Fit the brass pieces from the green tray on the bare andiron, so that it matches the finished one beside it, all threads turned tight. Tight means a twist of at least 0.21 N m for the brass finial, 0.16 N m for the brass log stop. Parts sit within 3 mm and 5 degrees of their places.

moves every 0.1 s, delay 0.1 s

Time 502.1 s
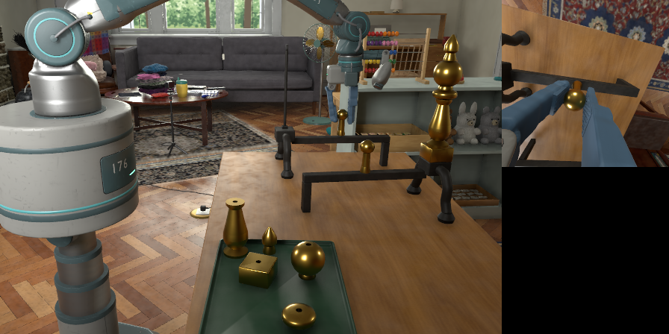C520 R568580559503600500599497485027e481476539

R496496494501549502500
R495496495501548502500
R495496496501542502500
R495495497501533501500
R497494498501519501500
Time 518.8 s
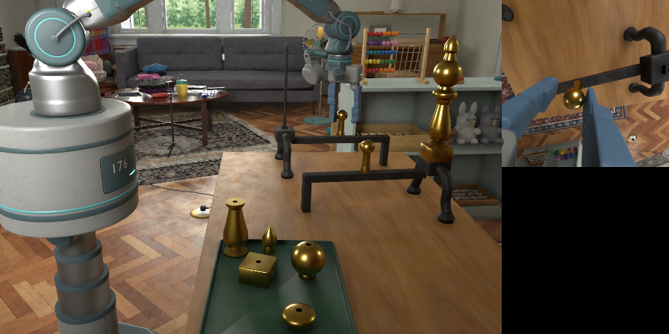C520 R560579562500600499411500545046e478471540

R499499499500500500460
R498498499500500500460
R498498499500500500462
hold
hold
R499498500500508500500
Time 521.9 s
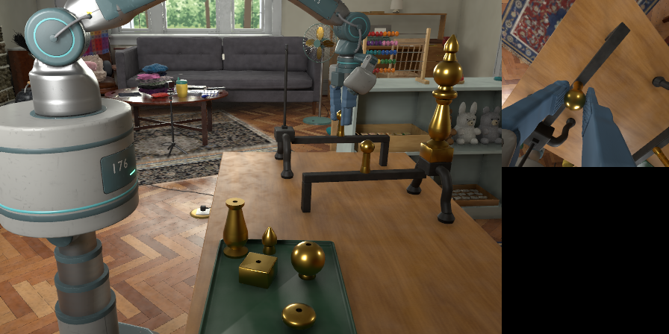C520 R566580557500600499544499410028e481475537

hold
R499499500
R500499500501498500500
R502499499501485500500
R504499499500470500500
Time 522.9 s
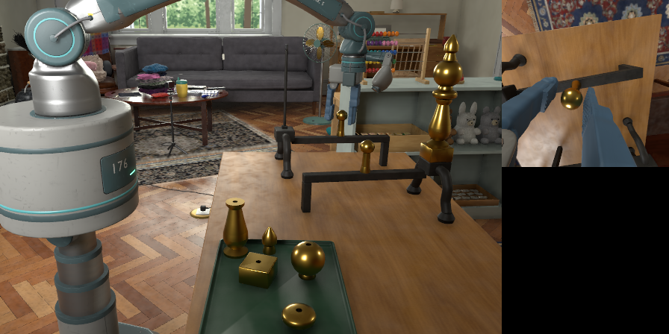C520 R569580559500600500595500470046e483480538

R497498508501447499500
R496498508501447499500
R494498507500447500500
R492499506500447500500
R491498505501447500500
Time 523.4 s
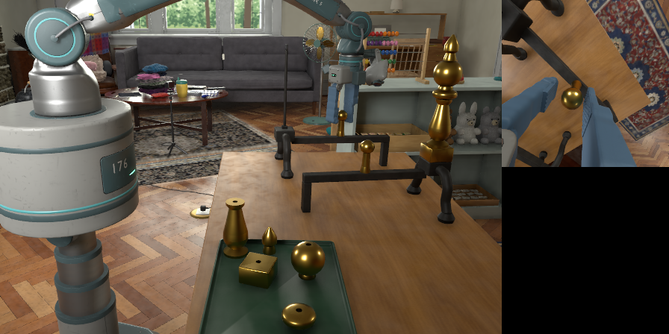C520 R568580564500600499576500565046e482479541

R490498503500447500500
R490498501500447500500
R489498499500447500500
R489498497500447500500
R490498495500447501500
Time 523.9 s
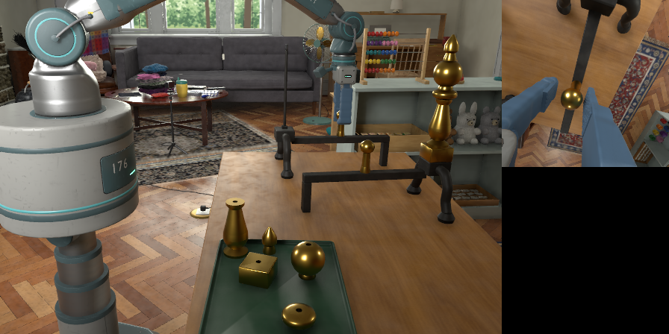C520 R563580565500600500484501599046e480474542

R492499494500449501500
R495498493500455500500
R497498493500463500500
R498498495500479500500
hold
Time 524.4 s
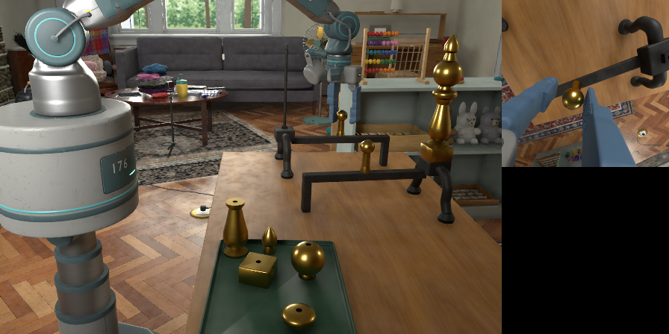C520 R560580562500600500413501550046e478471540

hold
R499499500500500500500
hold
hold
R498498499500500500460
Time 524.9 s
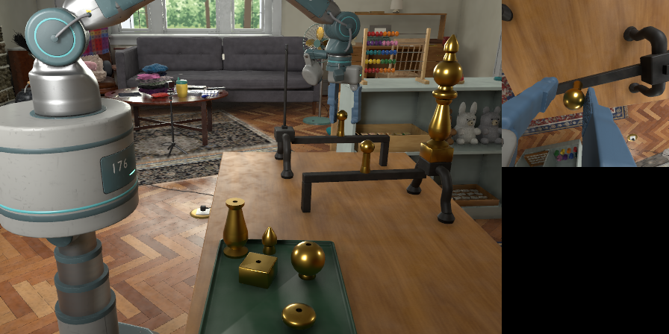C520 R560580562500600500411500545046e478471540

R498498499500500500460
R499498499500500500460
R499498499500500500464
hold
hold
R498498500500503500500
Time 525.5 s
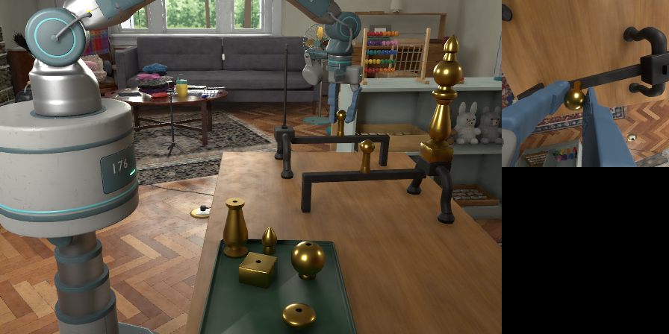C520 R561580562500600500410500545028e479471540

R500498501500515500500
R501498502500530499500
R503498503500542499500
R504498503500550499500
R505498502500553499500
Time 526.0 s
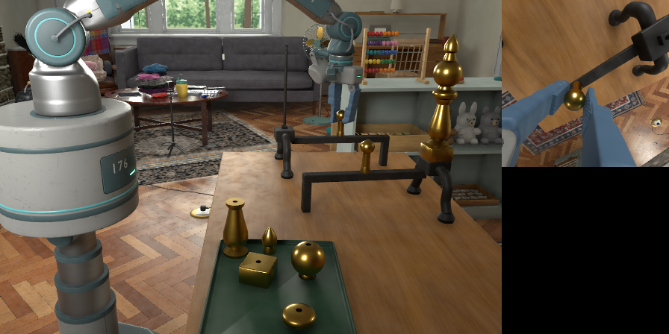C520 R561580563499600500436499577028e479473541

R506498501499553499500
R506498499499553499500
R506498498499553499500
R505498496500553499500
R505498495499553499500
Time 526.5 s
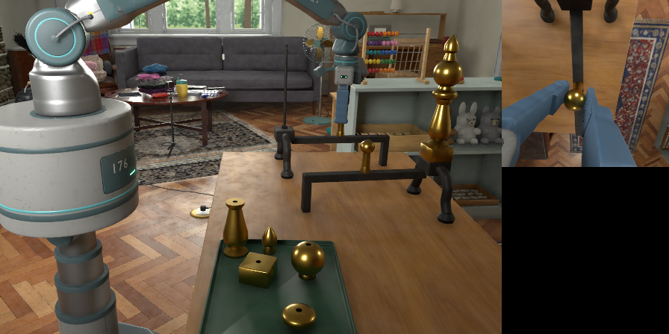C520 R566580564499600500540500591028e481477541

R504498494499553500500
R503497493499553500500
R501497492499553500500
R500497492499553500500
R498497492499553500500
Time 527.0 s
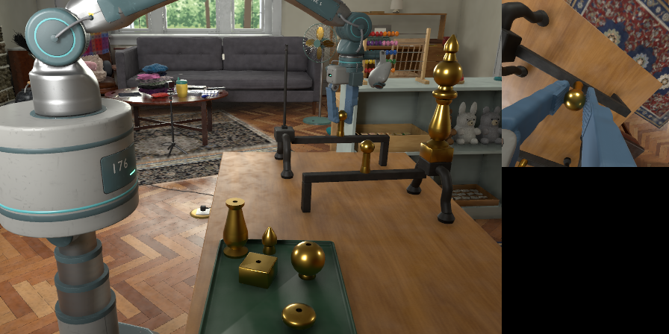C520 R568580561500600500599500514028e482478539

R497497492500552500500
R496497492500552500500
R494497493500552501500
R494497494500546501500
R494497496500537501500
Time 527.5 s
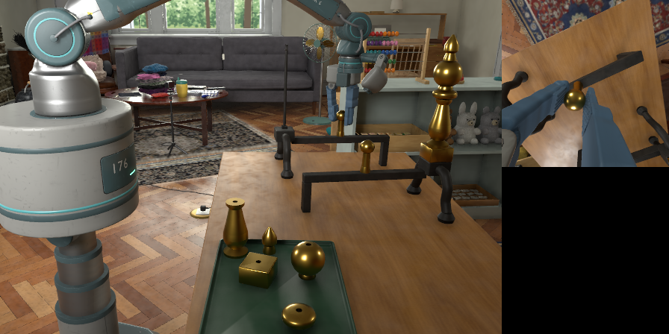C520 R567580558501600500566500425028e481476537

R496497497500521501500
hold
R498497499
hold
R498497499500500500518
hold
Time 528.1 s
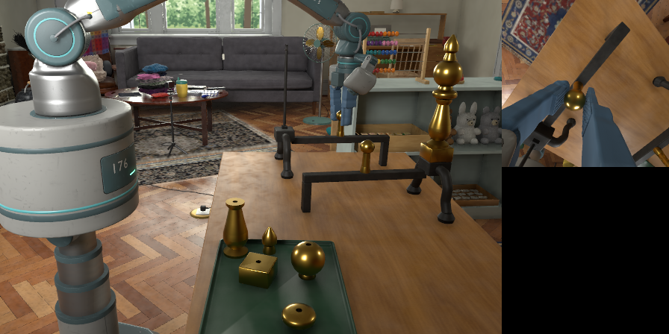C520 R566580557500600499544499410028e481475537

hold
hold
hold
hold
R499499500501497500500
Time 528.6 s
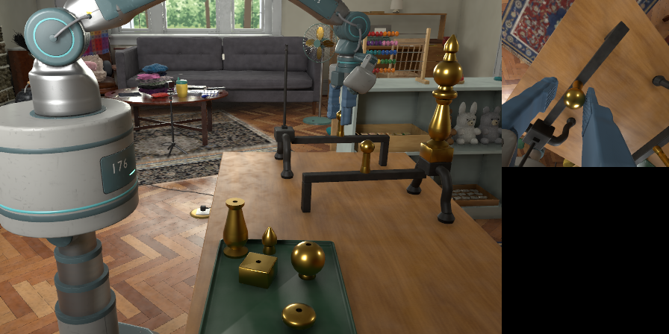C520 R566580557500600499544499410046e481475537

R502499499501485500500
R505499499500470500500
R505499502500458500500
R504498506500450500500
R502498508500447499500
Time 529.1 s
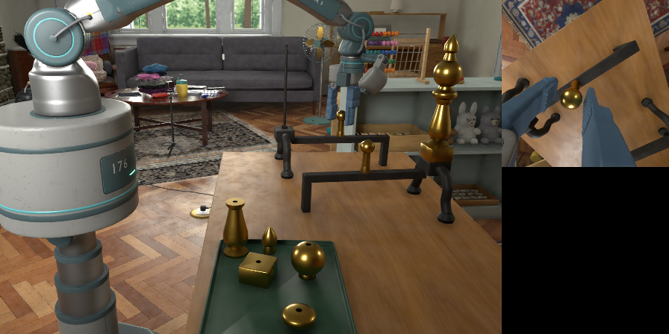C520 R568580557499600500576500435046e482478537

R500499508500447499500
R499499508500447500500
R498498508501447500500
R495498508501447500500
R493498507500447500500
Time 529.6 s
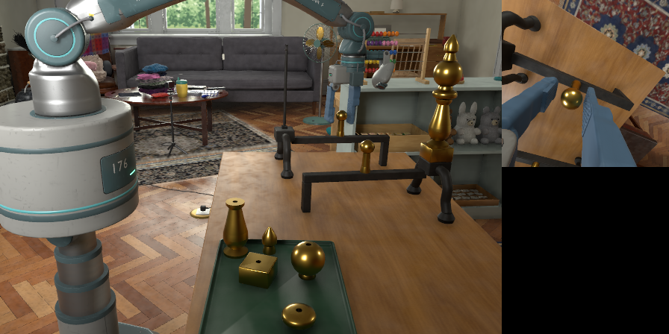C520 R569580562500600500595500530046e483480540

R492498506500447500500
R491498505501447500500
R490498503501447500500
R490498501500447500500
R489498499500447500500
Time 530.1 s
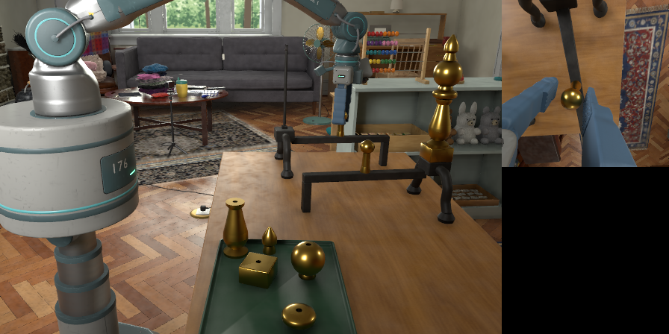C520 R565580565500600500525500597046e481477542

R490499497500447500500
R491498495500447500500
R492498494500449500500
R494498493500455500500
R497498493500463501500
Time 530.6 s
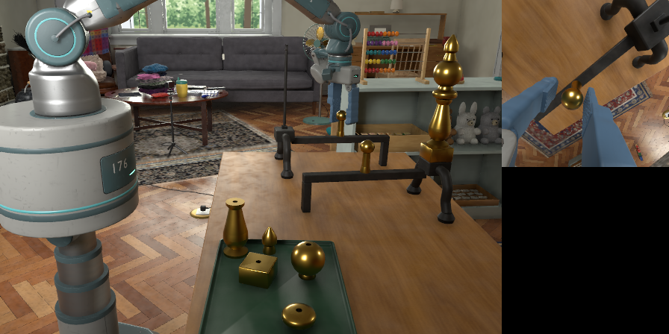C520 R561580563500600500426501567046e478471541

R499499496500479501500
R499499498500493500500
hold
hold
R498498499500501500460
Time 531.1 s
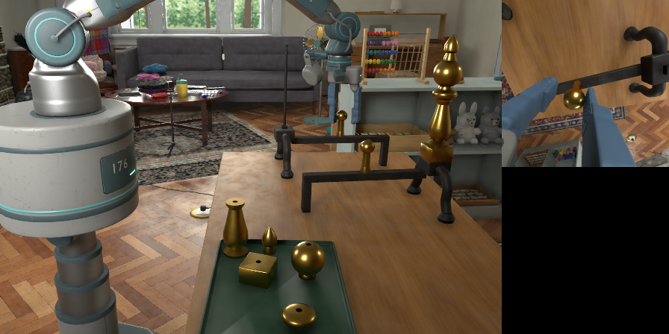C520 R560580562500600500410500544046e478471540

R499499499500501500460
R499499500500500500460
hold
R498498499500500500468
hold
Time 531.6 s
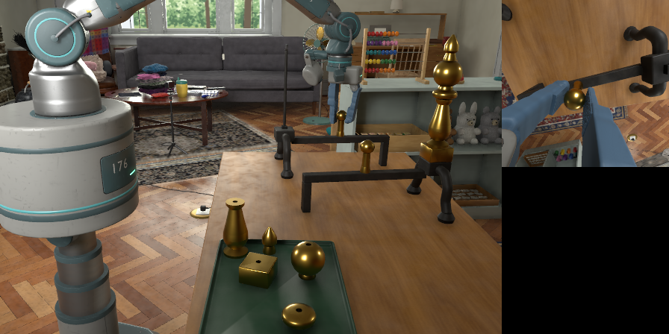C520 R561580562500600499411500545028e479471540

R498498500500503500500
R499498501500515499500
R501498502500530499500
R503498503500542500500
R504498503500550500500
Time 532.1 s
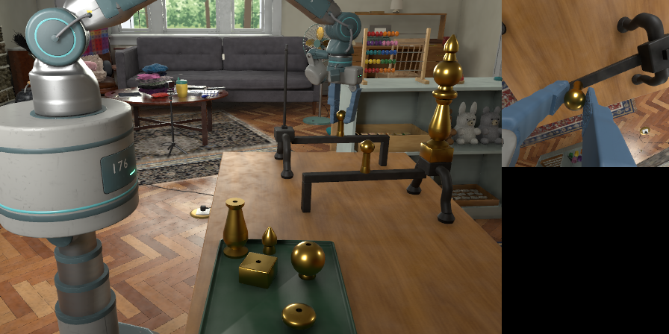C520 R561580563500600500423500564028e479472540

R505498502500553499500
R505498501499553499500
R506498499499553499500
R505497498499553499500
R505497496499553499500
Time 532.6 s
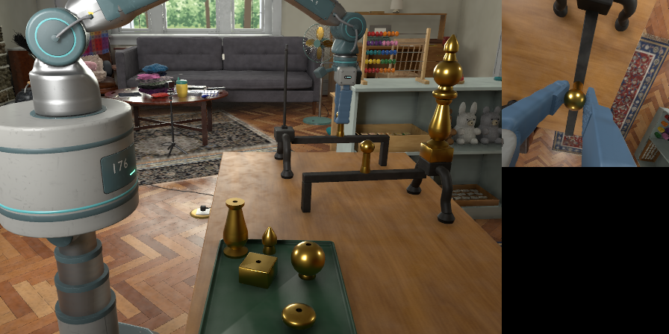C520 R564580564499600500511500599028e481476541

R504497495499553499500
R503497494499553499500
R502497493499553500500
R501497493499553500500
R500497492499553500500
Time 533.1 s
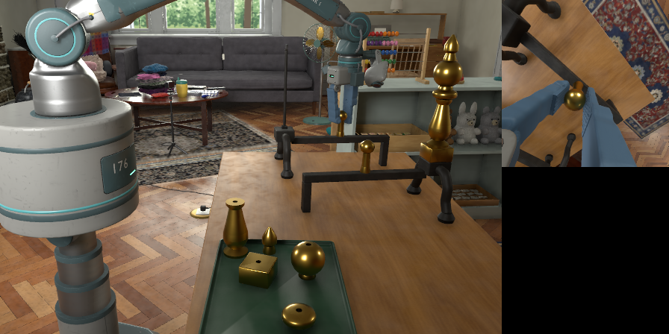C520 R568580562500600500590500543028e482478540

R498497492499553500500
R497497492500553500500
R496497493500553501500
R494497494500552501500
R494497495500546501500
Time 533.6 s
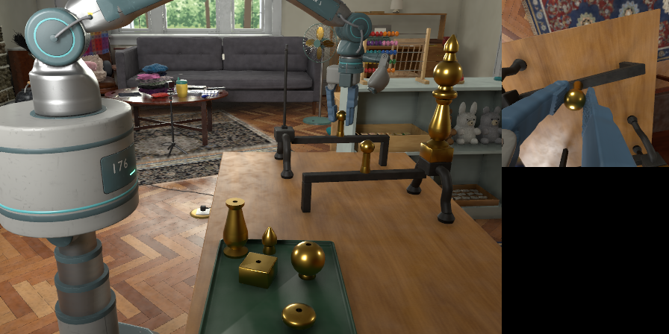C520 R567580558501600500578499438028e482476538

R495497496500537501500
R496497498500521501500
hold
hold
hold
